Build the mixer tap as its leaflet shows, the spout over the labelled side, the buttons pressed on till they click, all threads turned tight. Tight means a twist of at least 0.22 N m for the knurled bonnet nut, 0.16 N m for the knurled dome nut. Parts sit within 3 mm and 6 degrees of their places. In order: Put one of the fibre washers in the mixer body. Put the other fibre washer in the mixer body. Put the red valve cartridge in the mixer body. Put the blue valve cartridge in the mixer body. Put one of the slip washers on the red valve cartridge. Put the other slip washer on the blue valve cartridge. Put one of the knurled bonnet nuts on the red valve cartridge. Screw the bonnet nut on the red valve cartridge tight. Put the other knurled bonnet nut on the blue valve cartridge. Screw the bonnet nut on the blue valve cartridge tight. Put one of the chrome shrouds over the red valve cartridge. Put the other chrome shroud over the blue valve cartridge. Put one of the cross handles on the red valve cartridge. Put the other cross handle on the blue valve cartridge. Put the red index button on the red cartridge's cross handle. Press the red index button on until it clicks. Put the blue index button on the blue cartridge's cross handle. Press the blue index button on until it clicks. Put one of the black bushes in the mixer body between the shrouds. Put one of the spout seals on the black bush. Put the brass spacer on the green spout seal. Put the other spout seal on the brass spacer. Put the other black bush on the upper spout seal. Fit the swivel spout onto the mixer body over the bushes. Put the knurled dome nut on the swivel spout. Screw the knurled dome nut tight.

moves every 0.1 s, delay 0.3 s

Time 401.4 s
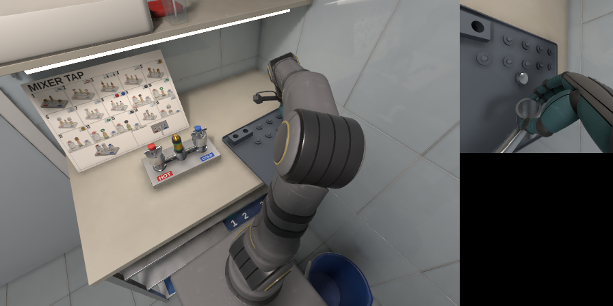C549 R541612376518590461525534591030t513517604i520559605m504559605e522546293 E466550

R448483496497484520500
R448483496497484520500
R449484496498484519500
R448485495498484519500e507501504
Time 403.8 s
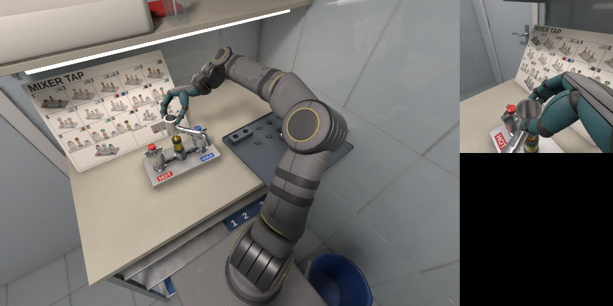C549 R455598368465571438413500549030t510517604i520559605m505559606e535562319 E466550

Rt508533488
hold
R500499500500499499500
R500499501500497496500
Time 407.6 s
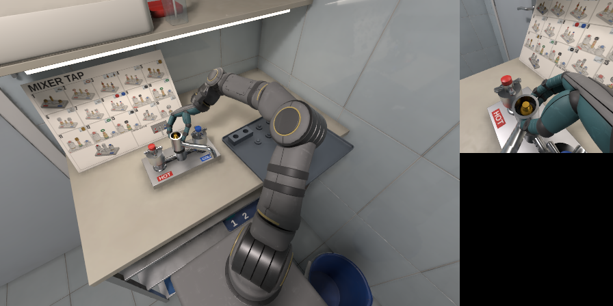C549 R456617369479570432410513541030t510517604i521559605m506559606e531568327 E466550

R499499501499500498500
R499499500498501493500
R498499500498501491500
R499500500
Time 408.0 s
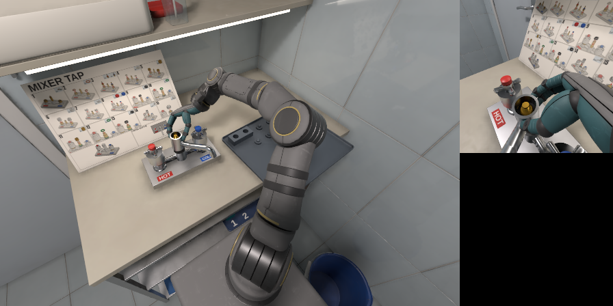C549 R456617370479570432410514541030t511517604i521559605m506559606e531568327 E466550

hold
R500501500
R500502500t508532488
R500502500
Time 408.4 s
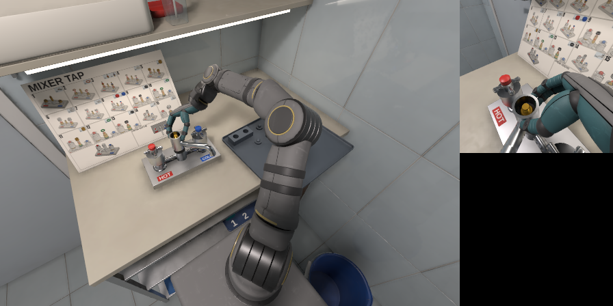C549 R456617370484570431412521542030t511517604i521559605m506559606e528567327 E466550

R500503500
R501503500
R501503500
R501503500
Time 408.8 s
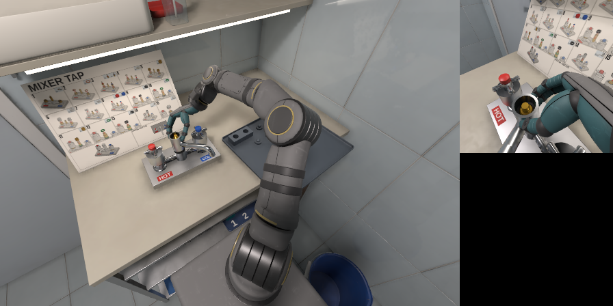C549 R455617370484570431412521542030t512517604i521559605m506559606e528568327 E466550

R500503500
R500503500
R500503500
hold
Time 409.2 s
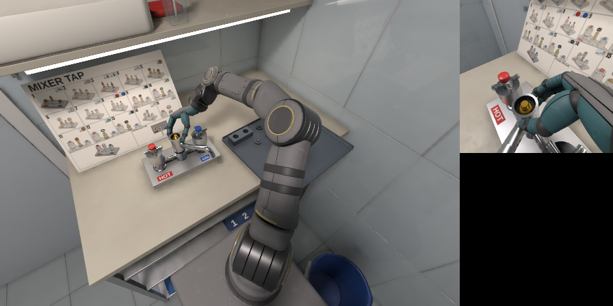C549 R456619370484570431412521542030t512517604i521559605m506559606e529568328 E466550

R500502500
hold
R500501500
hold
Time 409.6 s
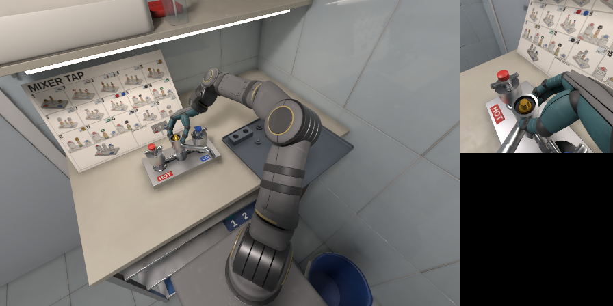C549 R456620370484570431412521542030t513517604i521559605m506559606e529568328 E466550

hold
Rt503517496i498491498m499491497
Rt499500500i500499500m500499500
Rt500499500i500501500m500501500
Rt501499500i500502500m500502500
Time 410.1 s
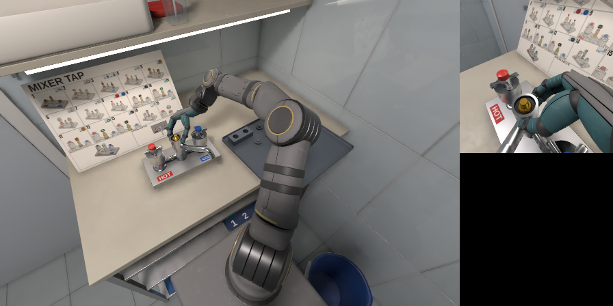C549 R455620370484570431412521542030t513516604i521559605m506559606e529568328 E466550

R500500500t501500500i500503500m500503500
Rt501499500i500503500m500503500
Rt501494500i500508500m500508500
Rt502492499i500509500m500509500
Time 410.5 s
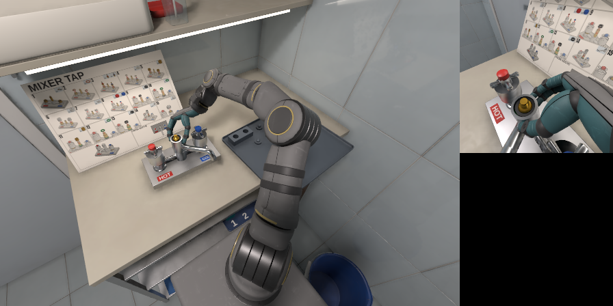C549 R456620370484570430412521542036t512513605i521561605m506561606e529568328 E466550

Rt501494500i499506500
Rt500499500
Rm499501499
hold
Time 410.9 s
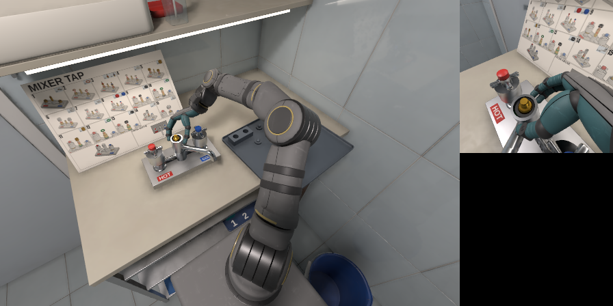C549 R456620369484570430412521542050t513507604i521569605m506570606e529568328 E466550

hold
Rt500501500
R501498502
R502494506
R503489511
R503484515
R503482516
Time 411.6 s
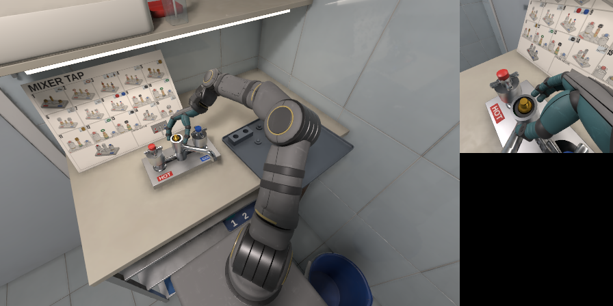C549 R456619370484570430412521542050t513508605i520570605m505571605e528569328 E466550

R503483512
R504481507501500500500
R506477504502501499500
R513473504505501499500
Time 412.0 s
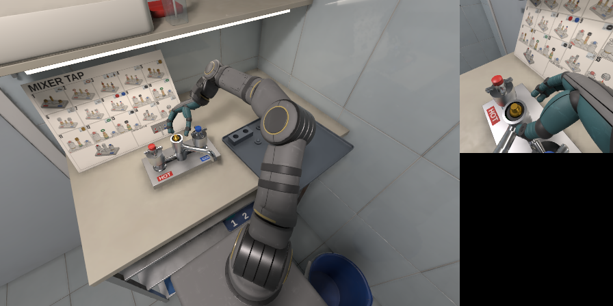C549 R457614375484570430412521542050t513508605i520570605m505571605e526570330 E466550

R524473505508501498500e509489488
R538477508510500498500
R551484510512500497500
R560492512514500496500
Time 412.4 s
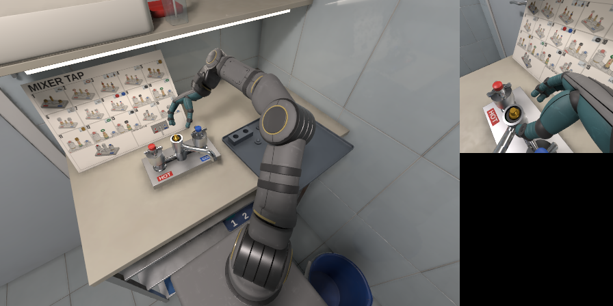C549 R461606376484573434412520544049t513508605i520570605m505571605e527567327 E466550

R566499513515501496500
R567505513515501496500
R567509513514501496500
R566512513514501496500
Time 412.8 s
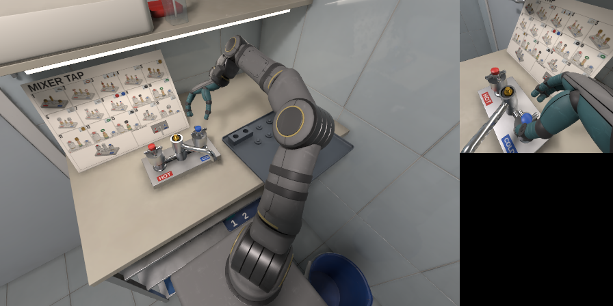C549 R479603380487583446413517547049t513508605i520570605m505571605e533563321 E466550

R566515513514501496500
R566517513514501496500
R565519513513501496500
R564521512513501496500e522508491
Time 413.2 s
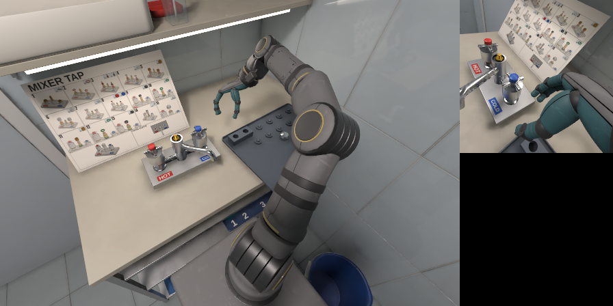C549 R501607385490591461415512551049t513508605i520570605m505571605e540562315 E466550

R563524512513501495500e523510492
R562526512514501496500
R561528512514501496500
R558530511514501496500
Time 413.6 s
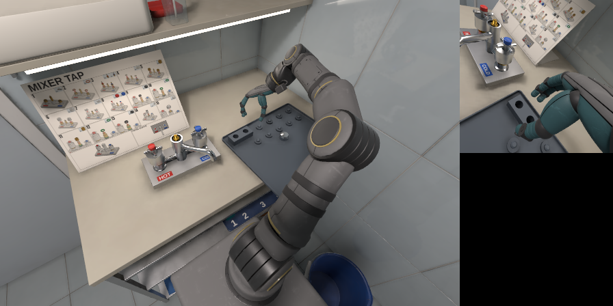C549 R523614389493597475416508553049t513508605i520570605m505571605e547564312 E466550

R552531510513500496500
R543532508511500496500
R532531506509500497500
R520527504507501498500
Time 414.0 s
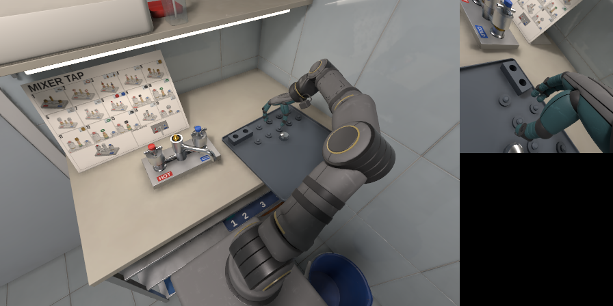C549 R542624394497600491416503555049t513508605i520570605m505571605e554569309 E466550

R510522502
R503515501
hold
hold
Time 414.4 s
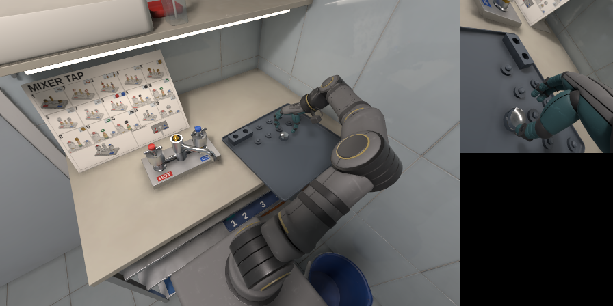C549 R551633395500600500417500555049t513508605i520570605m505571605e559573308 E466550

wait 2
R500503500
R500506500
R500512500
R499516500
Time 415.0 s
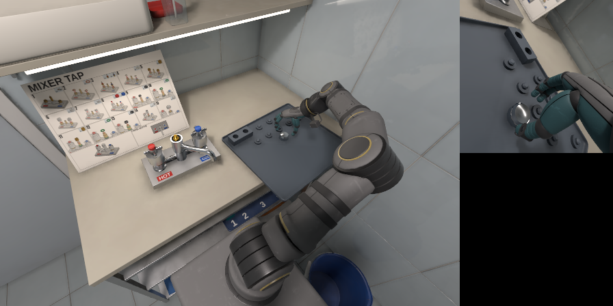C549 R551635395500600500417500556049t513508605i520570605m505571605e559573308 E466550

R499516500
R499513501
R499508501
hold
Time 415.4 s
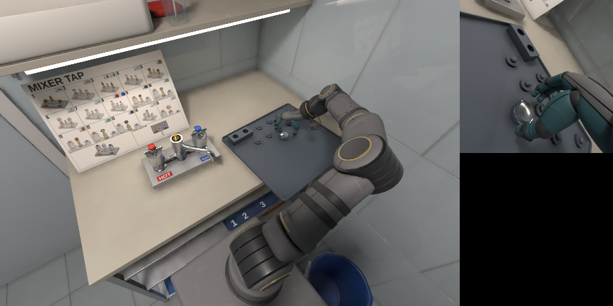C549 R551639395500600500417500556049t513508605i520570605m505571605e560575309 E466550

hold
hold
Rt500503500i500498500m500498500
Rt500505500i500495500m500495500
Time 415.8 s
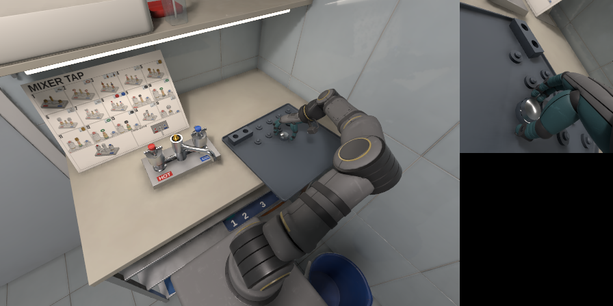C549 R551642395500600500417500556049t513508605i520570605m505571605e560575309 E466550

hold
Rt500505500i500495500m500495500
Rt500504500i500495500m500496500
Rt500504500i500495500m500496500
Rt500504500i500495500m500496500
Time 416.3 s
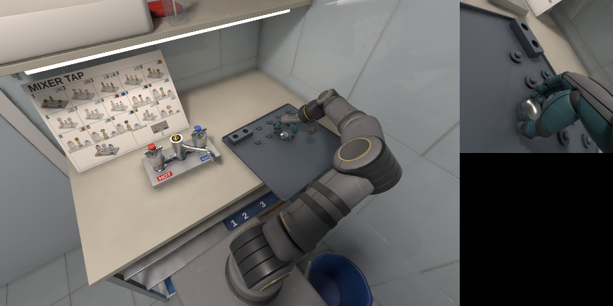C549 R551642395500600500417500556040t513513605i520565605m505566605e560575309 E466550

Rt500504500i500499500m500496500
Rt500499500m500496501
Rm500496501
Rt500504499i500497499m500500499
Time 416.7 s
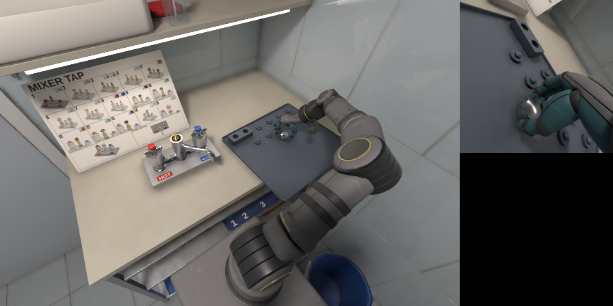C549 R551642395500600500417500556033t513515605i520561606m505561605e560575309 E466550

Rt500511498i500495499m500498498
Rt501516497i499493499m500496498
Rt501515497i499493499
R499499500i499492498m500494498
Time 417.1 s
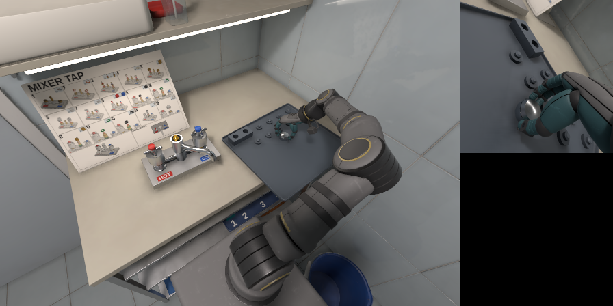C549 R551642395500600500417500556032t513516604i520561605m505560605e560575309 E466550

R499494500500499500500
R497487499500497500500
R491477498500494500500
R483469495500491500500
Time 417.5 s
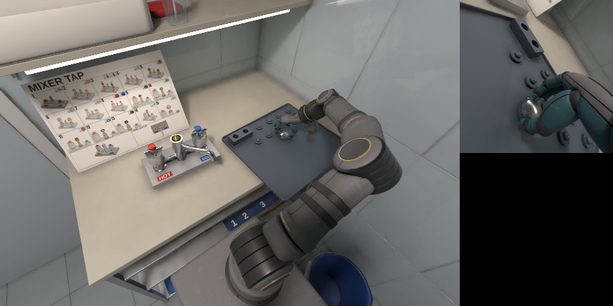C549 R551642395500600500417500555030t513517604i520560605m505560605e560575309 E466550

R471462492500486500500
R460459488500482499500
R450459486500479500500e486484497
R444461483500478500500e486485498
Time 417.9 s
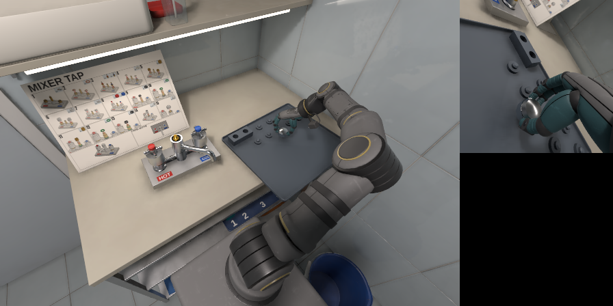C549 R547633394500600500412500548030t513517604i520560605m505560605e558572308 E466550

R440465482500477500500
R438468481500477500500
R436471481499477500500
R436473481499477500500
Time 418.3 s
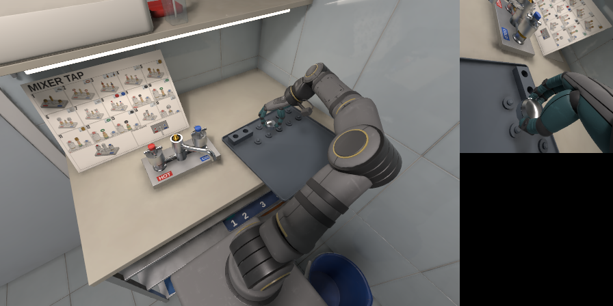C549 R530620389500600501403500525030t513517604i520560605m505560605e553566307 E466550

R435476481499476500500
R434478481500476501500
R434480480500476501500
R434481480500476501500
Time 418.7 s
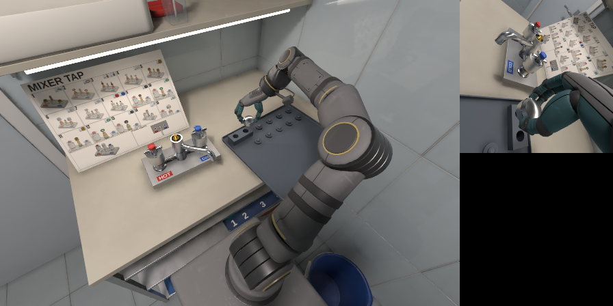C549 R509610383501600500400501499030t513517604i520560605m505560605e547562309 E466550

R433483480500475500500
R433486480500475500500
R434489480500475500500
R437493481500476500500
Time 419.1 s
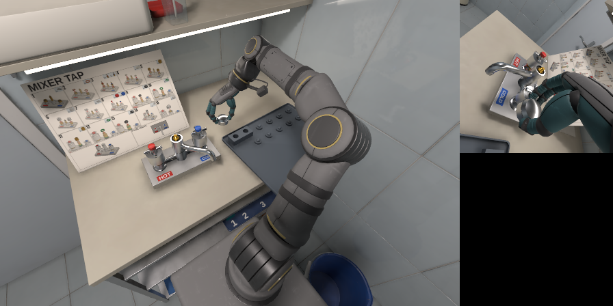C549 R487604376500600500404500471030t513517604i520560605m505560605e540561314 E466550

R444498483500478501500
R452503486500480501500
R464508489500483500500
R475513493500487500500
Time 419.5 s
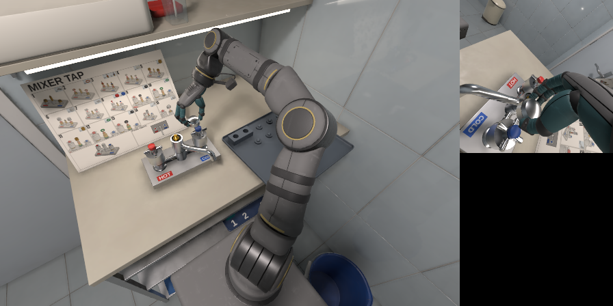C549 R466601370500600501416501446030t513517604i520560605m505560605e530563323 E466550

R486515496500492500500
R494514498500496501500
R498510500
R500505500t502514498
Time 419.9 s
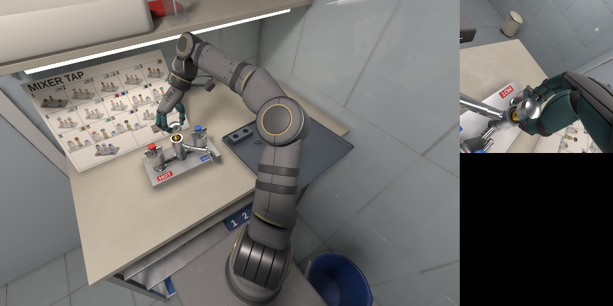C549 R456605367500600501426501432030t513517604i520560605m505560605e523567328 E466550

R500501500500500500500
hold
hold
hold
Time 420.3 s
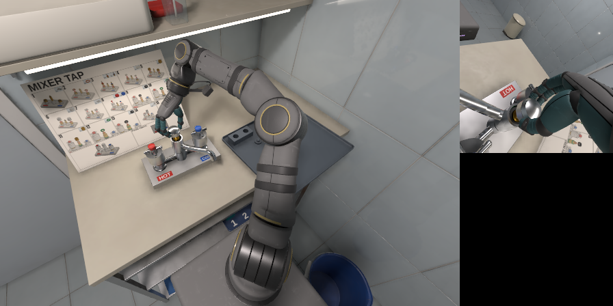C549 R455608367500600500427500431030t513517605i520560605m505560605e523567328 E466550

R501501501499500499500
R501503502499500498500
R501506502
R501508501499500499500
R500508500
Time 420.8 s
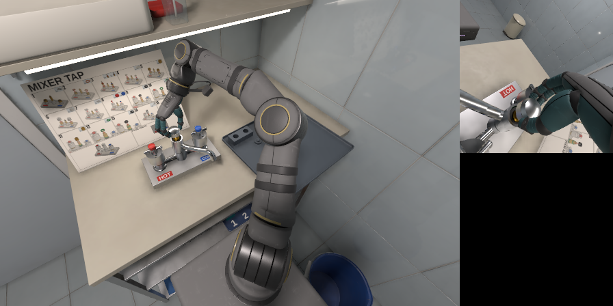C549 R455608367501600500427500431030t513517605i520560605m505560605e523567329 E466550

R500507500
R500504500
hold
hold
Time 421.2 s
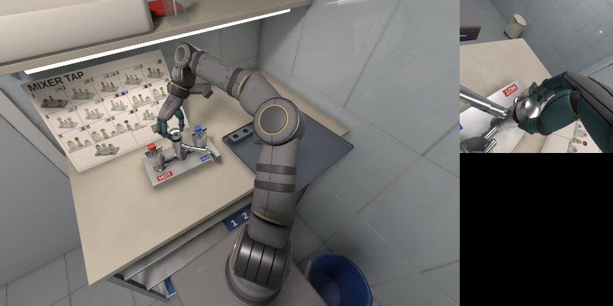C549 R455611367501600499427500431030t513517605i520560605m505560605e523568329 E466550

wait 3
R501500500
hold
hold
R501499500500507501500t501515496i499491498m500493498e509497496
R501499500501518501500t501516496
R501499500501537501500
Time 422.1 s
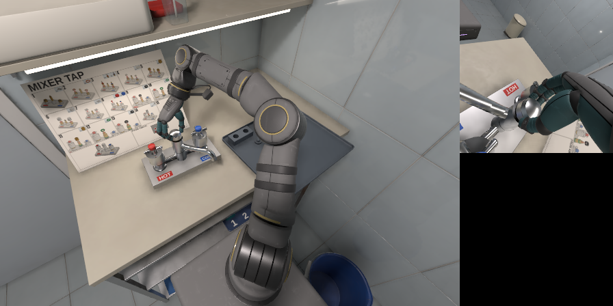C549 R455611367501600499427500431030t513518605i520560605m505560605e523568329 E466550

R500499500501554501500
R500498501500566501500
R500498501500570501500
R500498501500566500500
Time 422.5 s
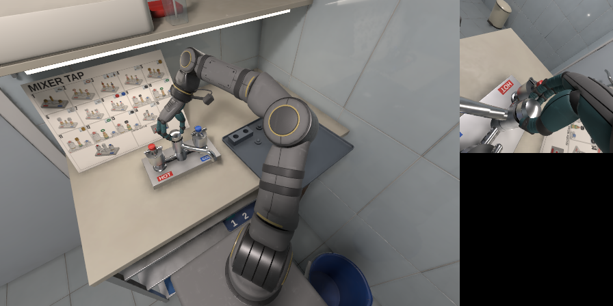C550 R459614365500600500409500458030t513518605i521560605m505560605e532565320 E466550

R501498501500559500500e464468431
R501500501500554500500e467479444
R501501502500553500500e478489459
R501501502500554500500
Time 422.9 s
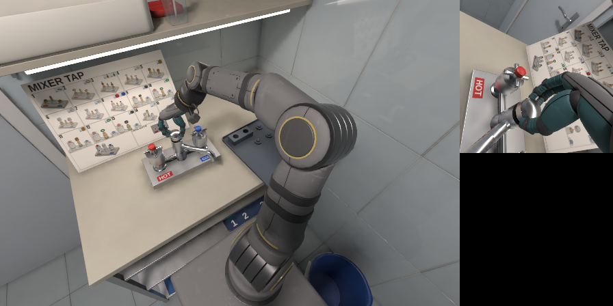C549 R455611367500600500405500532030t512518605i521560605m505560605e524548298 E466550

R501500502500556500500
R501500501500557500500
R501500501500559501500
R501500501500563501500
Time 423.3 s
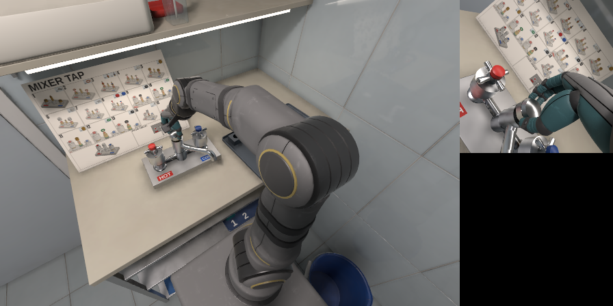C549 R456611368501600500441501581029t513518605i521560605m505560605e518545287 E466550

R502500502501568500500e450503499
R502499502501572500500
R502498501502574499500
R502498500501574499500
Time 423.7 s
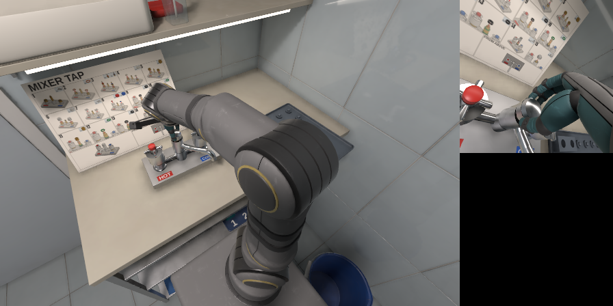C549 R456612368499600498506502600029t513518605i521560605m505560605e509545286 E466550

R501499500501572499500e424537511
R501499500500561500500
R501500499500548500500t502518496i498493499
R501499499499539500500
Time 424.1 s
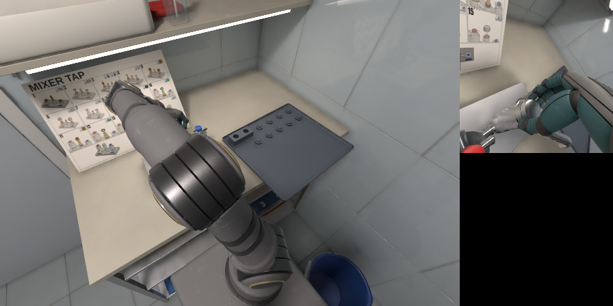C549 R456612368500600500578500563030t513516605i521558605m505559604e482553286 E466550

R501499499499533500500
R501499500500523500500e483519513
R501499500500513501500
hold
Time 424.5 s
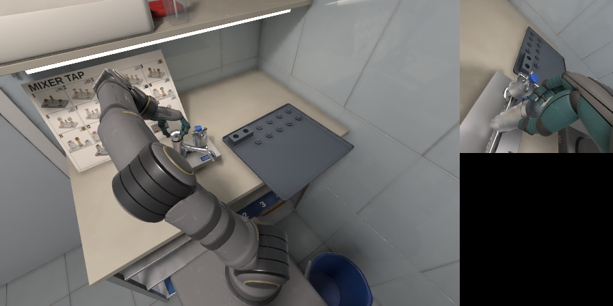C549 R456612368501600500599499517030t513516605i520558605m505559604e471562293 E466550

hold
hold
hold
R501499501500500500500
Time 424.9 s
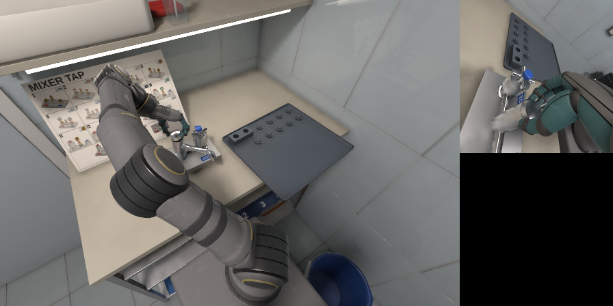C549 R456612368500600501600500505029t513516605i520558605m505559604e469565295 E466550

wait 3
Rt502511498i499496499m500497499
R501499500t500502500i500499500m500499500
R500499499499499501500t500499500i500501500m500501500
Rt500499500i500502500m500502500
Rt500499500i500503500m500503500
Rt500498500i500503500m500503500
